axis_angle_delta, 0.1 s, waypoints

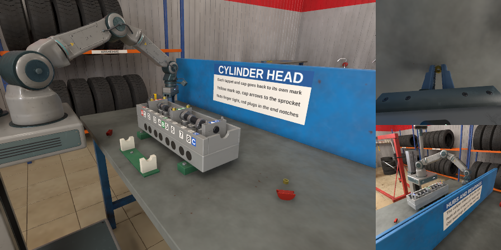R 685 189 833, 1 0 -100, -84 -55 -1, 12. Base. Camera 78 -841 1156, 54 77 -34, 82 -57 -1

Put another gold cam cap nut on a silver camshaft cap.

position: -2.2 -6.2 4.0; rotation: 0.00 -0.01 1.00 8.5; gripper: 0.0
base: 0.0 0.0 0.0
